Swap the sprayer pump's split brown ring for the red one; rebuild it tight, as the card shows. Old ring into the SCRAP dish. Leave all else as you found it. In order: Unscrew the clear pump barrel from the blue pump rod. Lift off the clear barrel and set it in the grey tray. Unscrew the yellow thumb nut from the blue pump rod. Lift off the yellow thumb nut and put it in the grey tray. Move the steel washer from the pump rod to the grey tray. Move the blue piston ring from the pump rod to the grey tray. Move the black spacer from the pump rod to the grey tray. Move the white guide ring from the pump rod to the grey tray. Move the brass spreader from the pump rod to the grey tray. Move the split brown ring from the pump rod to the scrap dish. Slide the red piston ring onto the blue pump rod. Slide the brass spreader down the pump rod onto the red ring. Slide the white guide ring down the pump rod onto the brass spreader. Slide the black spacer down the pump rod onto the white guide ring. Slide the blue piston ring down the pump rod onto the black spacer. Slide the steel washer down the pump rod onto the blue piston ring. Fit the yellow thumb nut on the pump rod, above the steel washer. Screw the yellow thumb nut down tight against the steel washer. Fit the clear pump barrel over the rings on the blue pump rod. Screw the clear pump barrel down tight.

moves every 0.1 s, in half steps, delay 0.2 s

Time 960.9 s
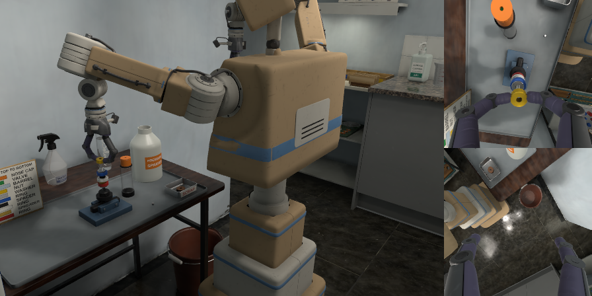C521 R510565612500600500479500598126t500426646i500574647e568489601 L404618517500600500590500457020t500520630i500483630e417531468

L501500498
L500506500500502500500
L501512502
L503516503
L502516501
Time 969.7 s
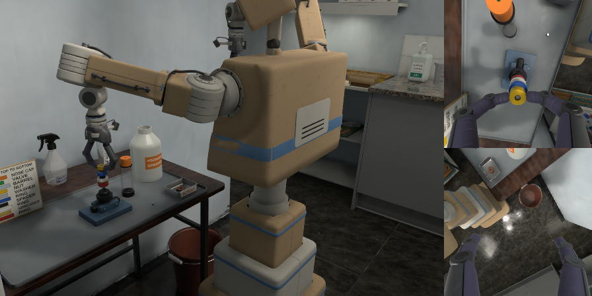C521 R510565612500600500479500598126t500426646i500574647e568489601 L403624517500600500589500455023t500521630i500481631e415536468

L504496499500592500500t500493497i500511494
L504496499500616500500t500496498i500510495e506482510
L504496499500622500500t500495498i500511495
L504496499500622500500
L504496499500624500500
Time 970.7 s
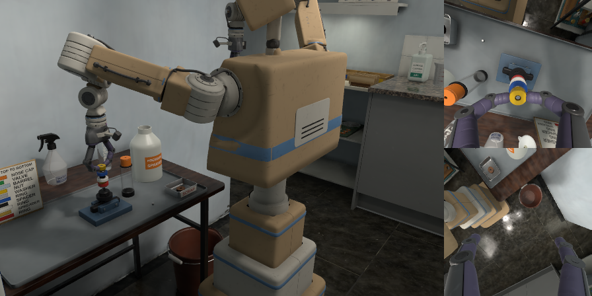C521 R510565612500600500479500598126t500426646i500574647e568489601 L403624518500600500443500418021t500519629i500482630e417530470

L503498495500624500500
L503498495500622500500e499504502
L502496494500622500500
L501496496500624500500e498506499
L501496496500622500500
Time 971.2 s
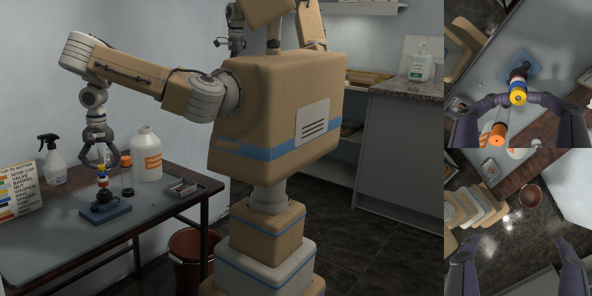C521 R510565612500600500479500598126t500426646i500574647e568489601 L404624518501600500401501512020t500519629i500482630e417530470

L499498496502624501500e498508501
L499498496502624501500
L499498496500622500500e501500504
L499496498500624500500
L499496498500622500500e501500504
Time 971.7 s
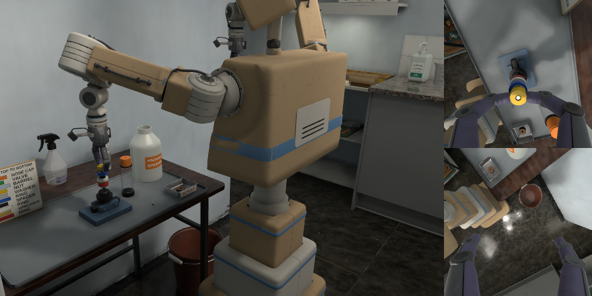C521 R510565612500600500479500598126t500426646i500574647e568489601 L404624517500600500464500593020t500519629i500482630e417531470

L501496498502626501500e499504502
L501498498502622501500e498506499
L500496500500624500500e499504504
L500496500500622500500
L500498500500614500500
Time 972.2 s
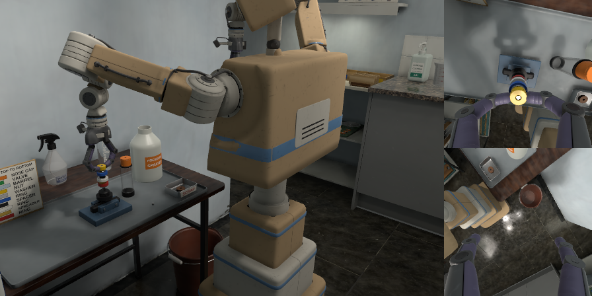C521 R510564612500600500479500598126t500426646i500574647e567489601 L404624517500600500565500576020t500520629i500483630e417531470

L502496501500574500500
L502496501500530500500
hold
hold
Lt500496498i500507497
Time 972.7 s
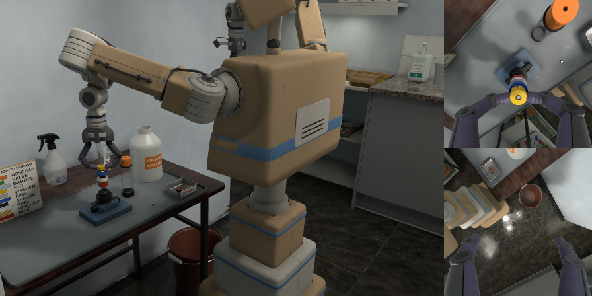C521 R510565612500600500479500598126t500426646i500574647e567489601 L403624517500600500598500521020t500520629i500483630e418529470

Lt500499499i500503499
Lt500501500i500499500
L504496501500490500500t500503500i500497500
L504498501500450500500t500504500i500496500
L502498499500408500500
L502498499500382500500
L502496499500376500500i500498500
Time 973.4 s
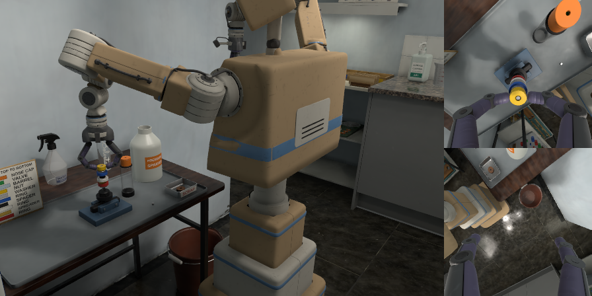C521 R510565612500600500479500598126t500426646i500574647e568489601 L404624517500600500591500542028t500523629i500479630e417531470

L502498499499376502500i500498500
L503498497500376500500
L502498499500376500500t500500501e499508504
L502498499500378500500e502500509
L502496499498378499500
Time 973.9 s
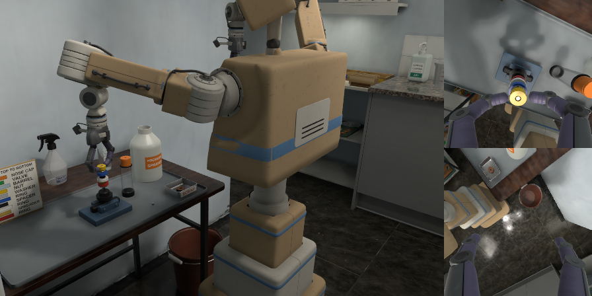C521 R510565612500600500479500598126t500426646i500574647e568489601 L404624517500600500506500600032t500525629i500476630e416535468

L502496499500376500500e501500504
L502496499500378500500
L502496499500380500500e501498504
L502498499500376500500
L502498501500378500500e502498509
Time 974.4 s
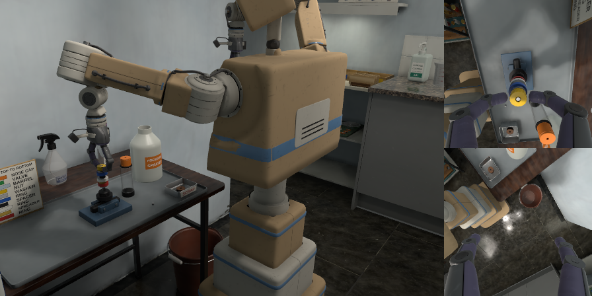C521 R510565612500600500479500598126t500426646i500574647e568489601 L404624517500600500415500553032t500525630i500476631e416535468

L502498499500378500500e502496507
L502496499500376500500
L502496499500376500500e500502506
L502498499500376500500
L502496499500378500500e502494507
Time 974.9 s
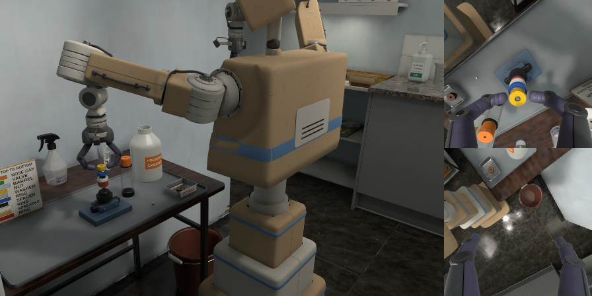C521 R510565612500600500479500598126t500426646i500574647e568489601 L404624517500600500413500450032t500525630i500476631e416535468

L502498499500376500500
L502496501500378500500e502498509
L502498499500376500500
L502496499500376500500e501500504
L502498499500376500500e501498504
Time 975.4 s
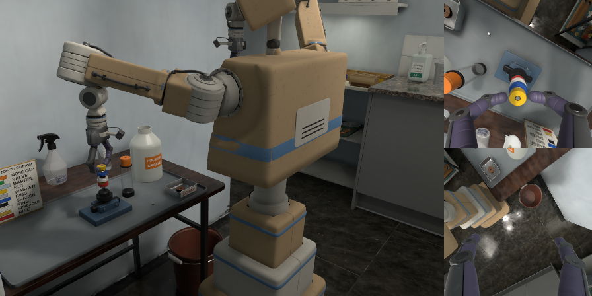C521 R510564612500600500479500598126t500426646i500574647e568489601 L404624517500600500502500400032t500525630i500476631e416535468

L502496499500378500500
L502498499500384500500
L502498499500426500500
hold
hold
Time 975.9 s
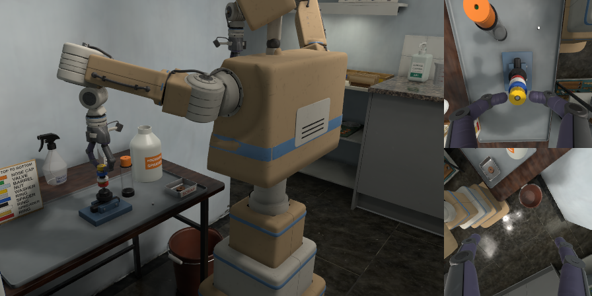C521 R510565612500600500479500598126t500426646i500574647e568489602 L404624517500600500587500451032t500525630i500476631e415537468

hold
Lt500494500i500505500
hold
Li500505500
L502498499500502500500t500498500i500505500
Lt500501499i500503499
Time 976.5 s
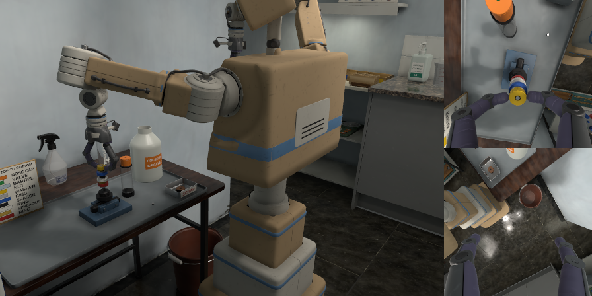C521 R510565612500600500479500598126t500426646i500574647e568489602 L404624517500600500590500456024t500520630i500480631e415537468

L502498499500510500500t500498497i500507496
L502498499500548500500t500495496i500511494e504486507
L502496499500592500500t500494497
L502496499502618501500t500493498i500512495
L504496499502622501500
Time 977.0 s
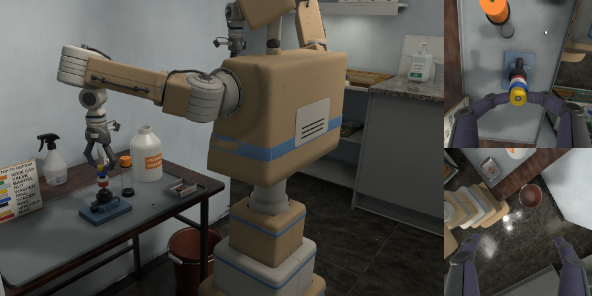C521 R510565612500600500479500598126t500426646i500574647e568489601 L403624517500600500578500437020t500519629i500482630e416535469

L502496499500622500500
L502496499499622502500t500494497e507480512
L502496499500624500500
L503496497500622500500e502496507
L503496497500622500500
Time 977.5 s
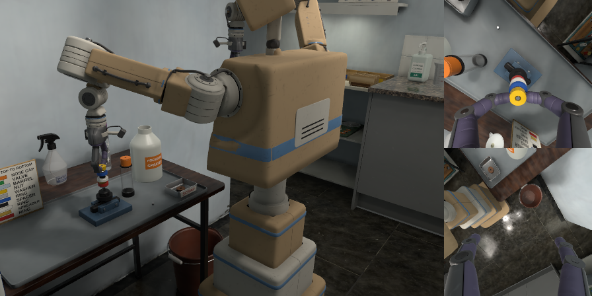C521 R510564612500600500479500598126t500426646i500574647e568489601 L403624517500600500481500402020t500518629i500482630e417531470

L503496497500622500500e499504502
L503496497500622500500
L503498497500622500500e499506504
L503496497500624500500
L503496497500622500500e499502502
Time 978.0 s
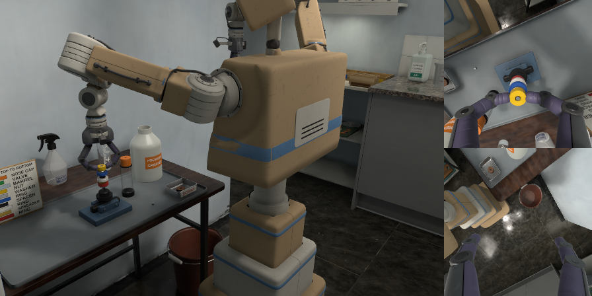C521 R510565612500600500479500598126t500426646i500574647e568489601 L404624517501600500405501469020t500518629i500482630e417531470

L501496498502622501500
L501498498502624501500e499506504
L501496496500622500500
L501496498500622500500e499506504
L501496498500622500500
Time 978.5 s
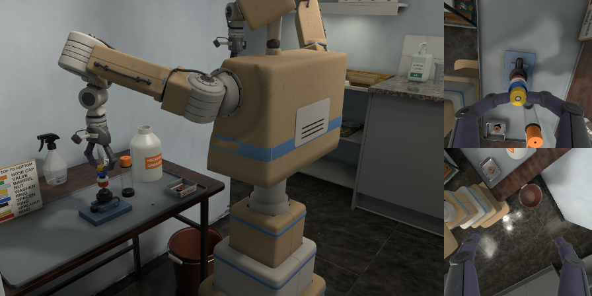C521 R510565612500600500479500598126t500426646i500574647e568489601 L404624517501600500428500569020t500519629i500482630e417531470

L501498498502624501500e499504502
L501496498502622501500
L501496498500624500500e499504502
L502496499500622500500
L502498501500624500500e498508501
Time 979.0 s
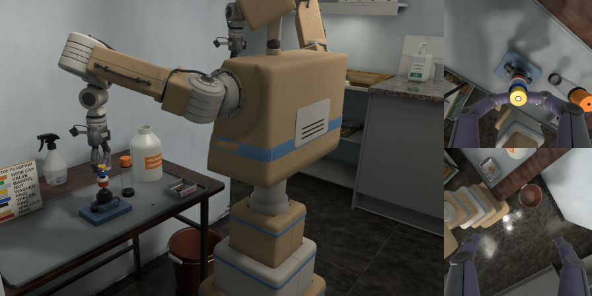C521 R510565612500600500479500598126t500426646i500574647e568489601 L404624517500600500527500596020t500519630i500483630e417531470

L502496501502624501500
L502496499502616501500
L502496499500574500500
hold
L502496501500504500500
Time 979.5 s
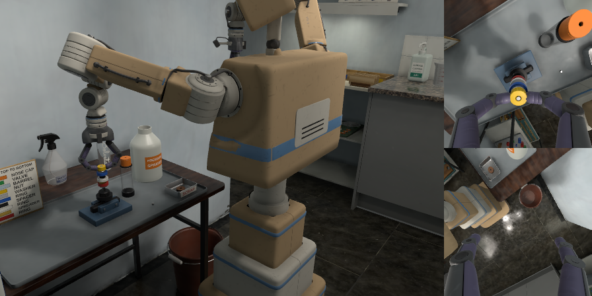C521 R510565612500600500479500598126t500426646i500574647e568489601 L403624517500600500597500526020t500519629i500483630e417530470

hold
Lt500495498i500509496
Lt500498500i500503499
Lt500501500i500499500
Lt500503500i500497500
L504498499500490500500t500505500i500495500
L504498499500450500500t500505500i500494500
L502498499500408500500t500503500i500496500
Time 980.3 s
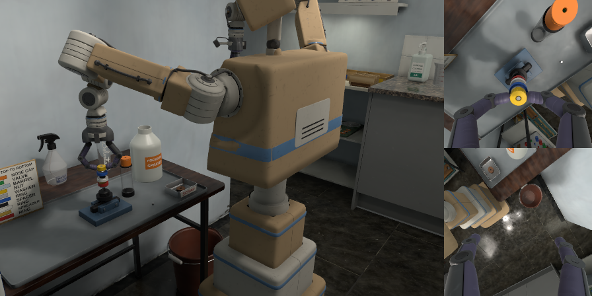C521 R510565612500600500479500598126t500426646i500574647e568489601 L404624517500600500597500523026t500522630i500480631e417530470

L501496498500384500500t500501500
L502498499500378500500t500499500
L502498499500378500500t500499500
L502498499500376500500e497514503
L502496499500376500500e500502506
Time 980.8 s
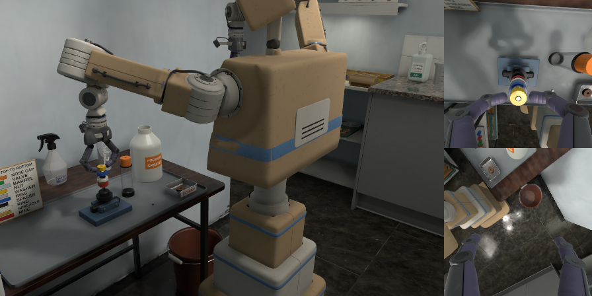C521 R510565612500600500479500598126t500426646i500574647e568489601 L404624517500600500539500592032t500525630i500476631e416535468

L502496501500376500500
L504496501498376499500e500502506
L502498499498376499500e502498509
L502496499499380502500
L502496499499376502500e501500504
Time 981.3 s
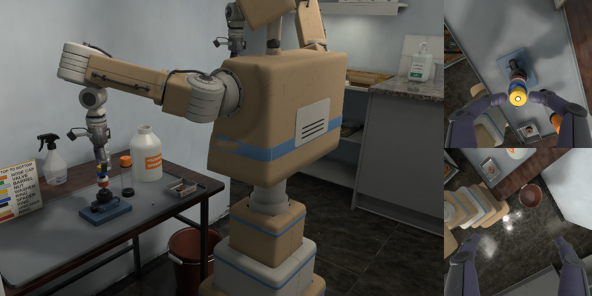C521 R510565612500600500479500598126t500426646i500574647e568489601 L404624517501600500437501577032t500525630i500476631e416535469

L502498499500378500500
L502498499500376500500e501498504
L502498499500378500500
L502496499500378500500e501500504
L502498499500378500500e501500504
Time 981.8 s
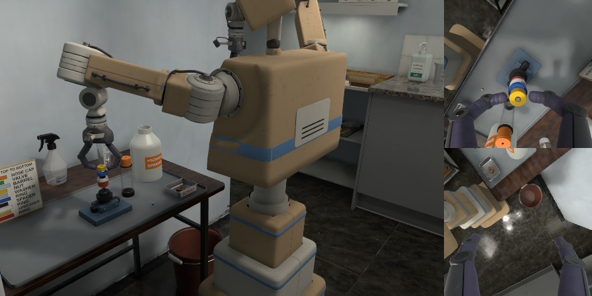C521 R510564612500600500479500598126t500426646i500574647e568489601 L404624517500600500402500480032t500525630i500476631e416535468

L502496499500378500500e501500504
L502496499500380500500e501498504
L502498499500378500500
L502498501500378500500e501498504
L502498499500378500500
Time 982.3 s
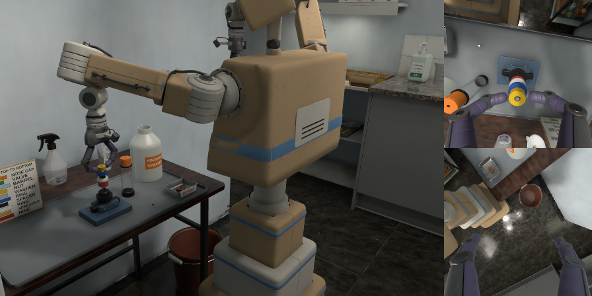C521 R510564612500600500479500598126t500426646i500574647e568489601 L404624517500600500471500404032t500525630i500476631e416535468

L502496499500376500500e501496502
L502496499500376500500
L502496499500376500500e499506504
L502498499500386500500
L502498501499426502500
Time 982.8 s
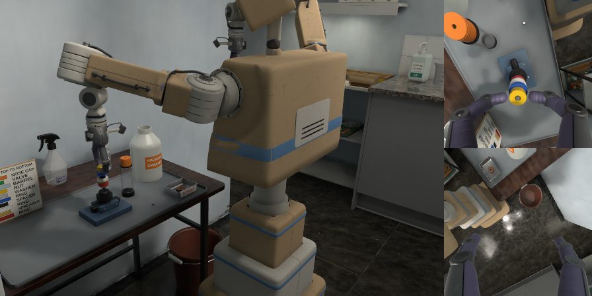C521 R510564612500600500479500598126t500426646i500574647e568489601 L404624517500600500571500429032t500525630i500476631e415536468

L502498499500468500500
hold
hold
Lt500495500i500505500
L502498499499502502500
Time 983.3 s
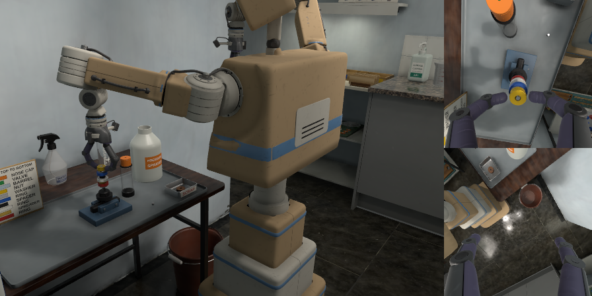C521 R510565612500600500479500598126t500426646i500574647e568489602 L404624517500600500590500456032t500525630i500476631e415537468

Li500505500
L502498499500502500500t500498500i500505500
L502496501500502500500t500502500i500501500
L502496499500510500500t500499498i500505497
L504498499500548500500t500496497i500509495
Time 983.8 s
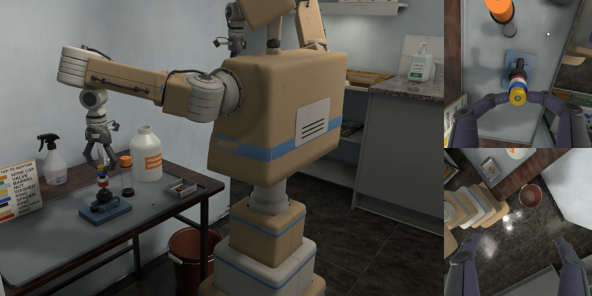C521 R510565612500600500479500598126t500426646i500574647e568489602 L403624517500600500589500455023t500520630i500481631e415537468

L504498499500592500500t500494497i500512494
L504496499500618500500t500496498i500509495e506482510
L504496499500622500500t500496498i500510495
L504496499500624500500i500511495
L504496499500626500500t500493498i500513495e506484510
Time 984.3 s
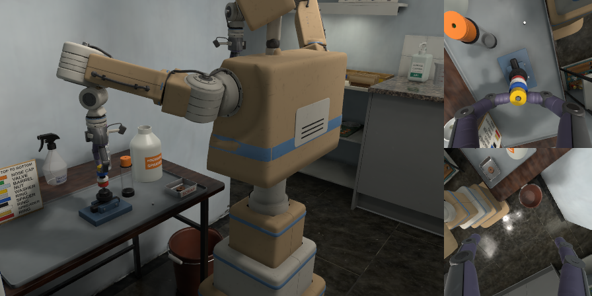C521 R510565612500600500479500598126t500426646i500574647e568489601 L403625517500600500536500407021t500520629i500482630e416534469

L503496497500624500500
L503496497500622500500
L503496497500624500500
L503498497500624500500e499506504
L503498497500622500500
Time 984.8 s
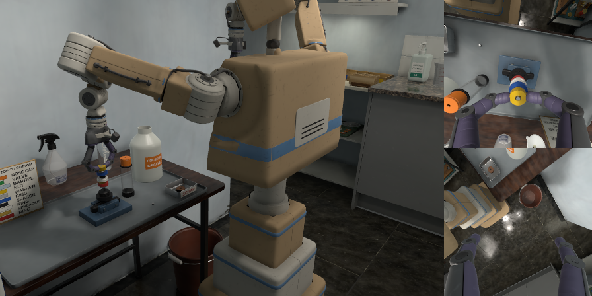C521 R510565612500600500479500598126t500426646i500574647e568489601 L404624517500600500434500425020t500519630i500482631e417530470

L503498497500622500500e499506504
L503498497500624500500
L501498496500620500500e499506504
L501498498500622500500
L501498498502622501500e499506504
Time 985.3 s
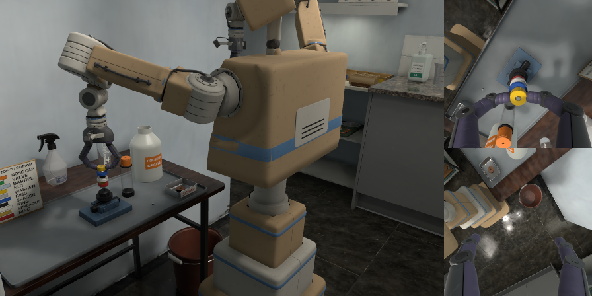C521 R510565612500600500479500598126t500426646i500574647e568489601 L404624517501600500403501523020t500519630i500483631e417531470

L501498498502624501500
L501498498500622500500e499506504
L501498498500622500500
L501498498500624500500e501500504
L502496499502622501500
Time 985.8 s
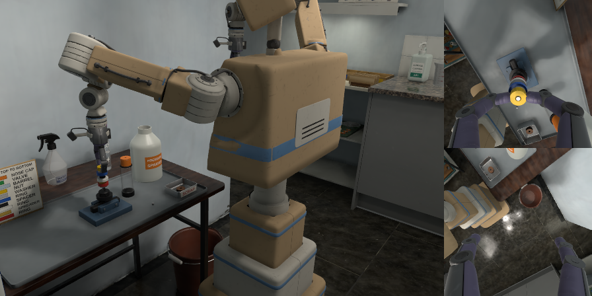C521 R510565612500600500479500598126t500426646i500574647e567489601 L404625517501600499474501596020t500519630i500483631e417531470

L502498499502622501500e499502502
L502498499500622500500
L502498501500624500500e499506504
L502498501500622500500
L502498499500614500500
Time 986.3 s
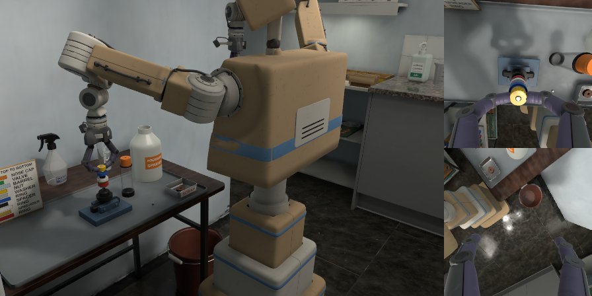C521 R510565612500600500479500598126t500426646i500574647e567489601 L404625517500600499573501569020t500519630i500483631e417531470

L502496499500576500500
hold
L502498501500506500500
hold
hold
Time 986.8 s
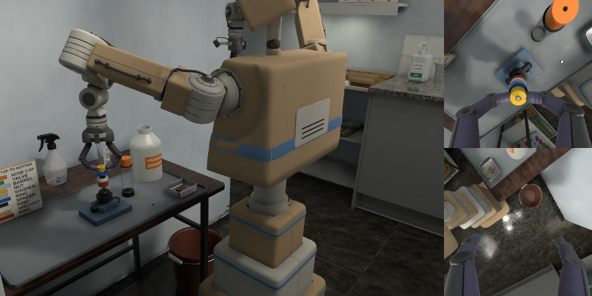C521 R510565612500600500479500598126t500426646i500574647e568489601 L403625517500600500598500521020t500519630i500483631e418529470

Lt500495497i500510495
Lt500498499i500504498
L502498499500498500500t500501500i500499500
L504496499500490500500t500503500i500497500
L504498499500450500500t500505500i500495500
L502498499500408500500t500506500i500494499
L502498499500384500500t500502500
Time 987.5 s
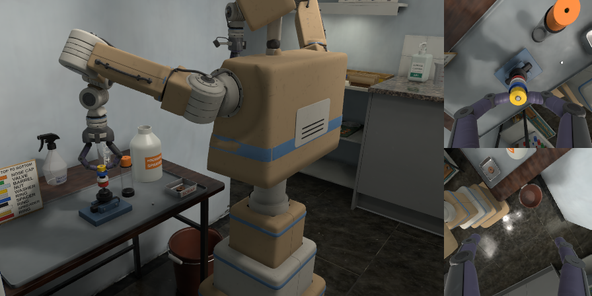C521 R510565612500600500479500598126t500426646i500574647e567489601 L404625517500600500594500534026t500522630i500479631e417530470

L502496499500378500500i500498500
L502496499500378500500
L502498499500378500500
L501498498499378502500e500506508
L502498499499376502500
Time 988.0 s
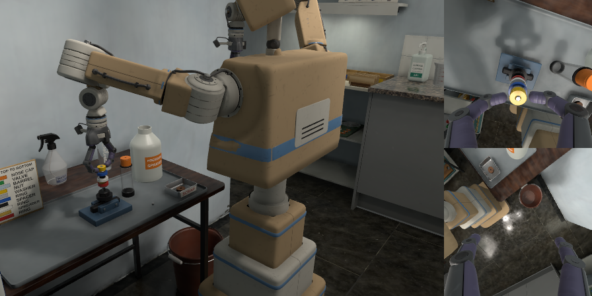C521 R510565612500600500479500598126t500426646i500574647e568489601 L404625517500600500518500598032t500525630i500475631e416535469

L502496501500378500500e501498504
L502498499500376500500
L502496499500378500500e501500504
L504496499500376500500e501500504
L502496499500378500500
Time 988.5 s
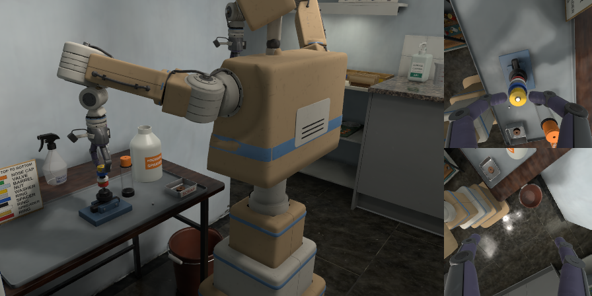C521 R510565612500600500479500598126t500426646i500574647e568489602 L404625517500600500421500562032t500525630i500475631e416536468

L502496501500378500500e500502506
L501498498500378500500e501500504
L502498499500378500500e502494507
L502498499500380500500
L502496501500378500500e501498504
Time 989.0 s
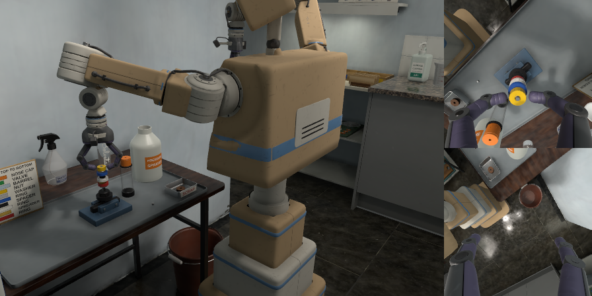C521 R510565612500600500479500598126t500426646i500574647e568489602 L404625517500600500408500460032t500525630i500475631e416535468

L502498499500376500500
L502496499500376500500e501500504
L502498499500378500500e501500504
L502496499500378500500
L504496499500376500500e501500504
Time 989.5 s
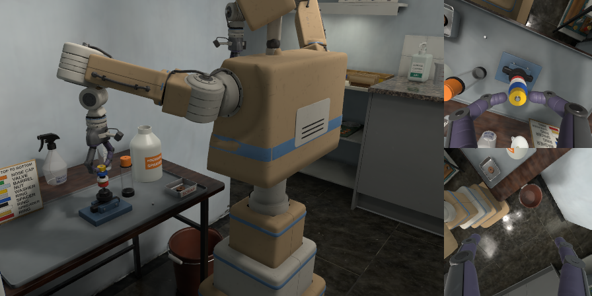C521 R510565612500600500479500598126t500426646i500574647e568489601 L403625517500600500492500400032t500525630i500475631e416535468

L502498499500378500500
L502498501500380500500e500502506
L502498499500386500500e500502506
L502496499500424500500
hold
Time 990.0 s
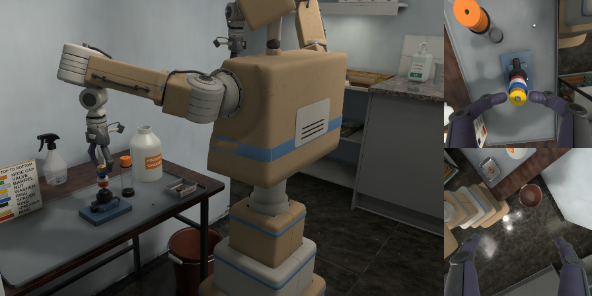C521 R510564612500600500479500598126t500426646i500574647e568489601 L404625517500600500583500444032t500525630i500475631e416536468

hold
hold
Lt500495501i500505500
hold
Lt500495500i500505500
L502496501499502502500i500505500
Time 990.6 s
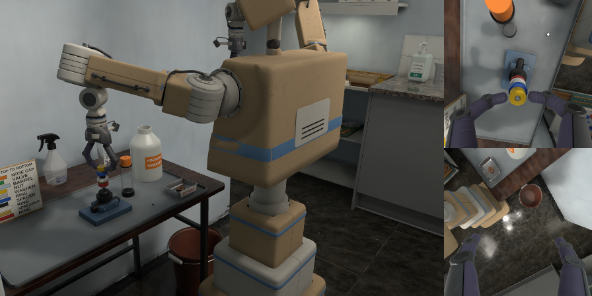C521 R510565612500600500479500598126t500426646i500574647e568489601 L404625517500600500590500456026t500521630i500479631e415536468

Lt500500498i500504498
L502498499500508500500t500495496i500512493
L502498499500542500500t500489493i500520488
L502496499500580500500t500488493i500521487e504486507
L504494499500600500500t500486493i500521488
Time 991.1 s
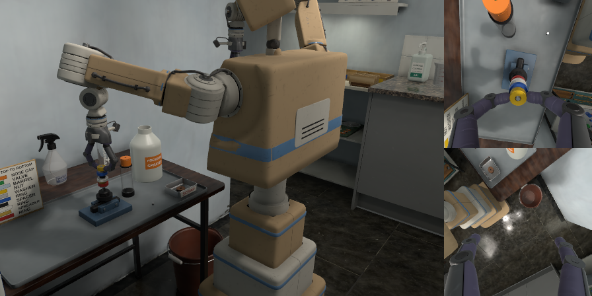C521 R510565612500600500479500598126t500426646i500574647e568489601 L403625517500600500584500445020t500519629i500482629e416536468

L504494499500604500500
L504496499500606500500i500522488
L504496499500606500500i500522487e506484508
L504496499500606500500e504490507
L502496499500606500500
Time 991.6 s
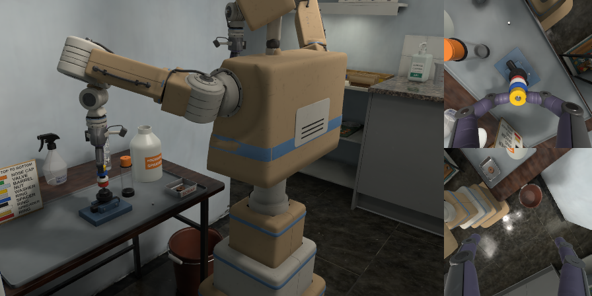C521 R510565612500600500479500598126t500426646i500574647e568489601 L403625517500600500509500400020t500519629i500482630e417532469

L502496499500604500500e499504504
L503496497500606500500
L503496497500608500500
L503496497500606500500e499504502
L503496497500606500500
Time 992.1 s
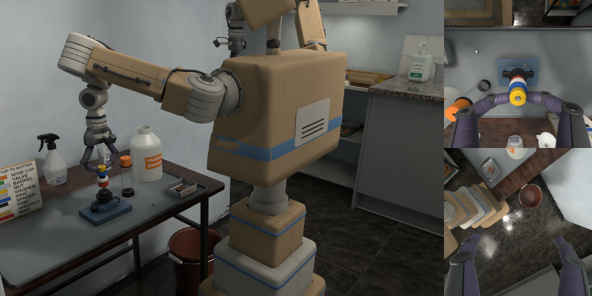C521 R510565612500600500479500598126t500426646i500574647e568489602 L403625517500600500425500434020t500518629i500482630e417531470

L503496497500608500500e499506504
L502496499500608500500
L502496499500606500500e500502506
L502496499500606500500
L502496499500600500500t500488494i500520488
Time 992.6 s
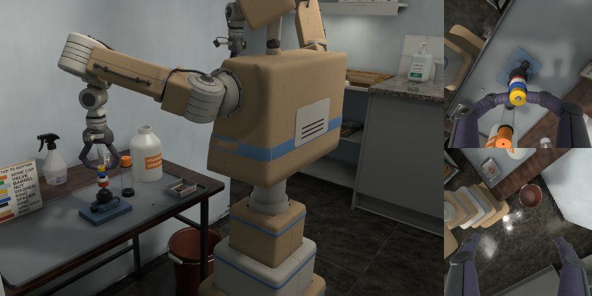C521 R510565612500600500479500598126t500426646i500574647e568489601 L404625517500600500402500521020t500518629i500482630e417531470

L502496499500578500500t500492496i500515492e500502506
L502496499500556500500
L502496499500544500500t500493497i500513494e498510501
L502496499500542500500t500492496i500515492
L501496498502540501500t500490495i500517491
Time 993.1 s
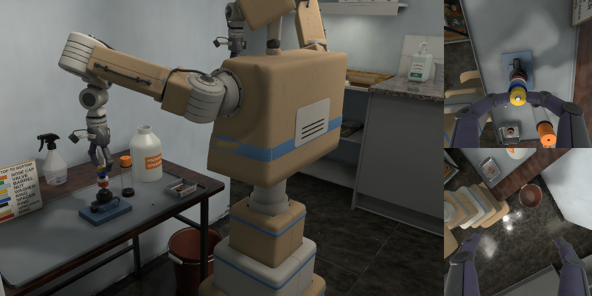C521 R510565612500600500479500598126t500426646i500574647e568489601 L404625517500600499435501576020t500519630i500482630e417531470

L501496498502540501500t500489494i500519489
L502496499500540500500t500487493i500521487
L502496501500540500500i500522486e498508506
L502496501500530500500t500487492
L502496499500520500500
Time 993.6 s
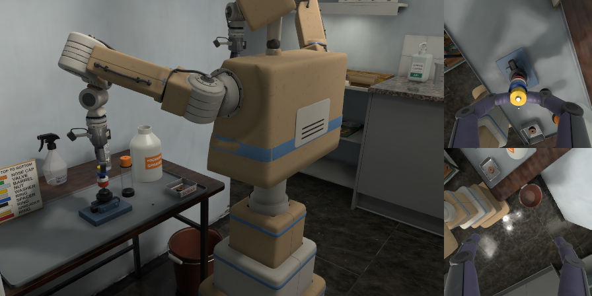C521 R510565612500600500479500598126t500426646i500574647e568489601 L404625517500600500465501594019t500518630i500483630e417531470

L502496501500516500500
L502496501500514500500
L502496501500514500500
L502496499500514500500
L502496499500516500500
